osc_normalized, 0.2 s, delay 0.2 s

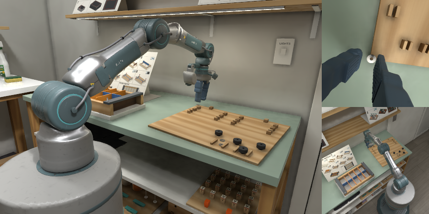R 696 -256 40, -7 4 -100, -89 44 8, 24. Base. Camera -437 -474 359, 89 34 -30, 35 -94 1

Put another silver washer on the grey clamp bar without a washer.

[0.008, 0.004, 0.001, 0.011, 0.018, -0.378, 0.48, 0.000, 0.000, 0.000]
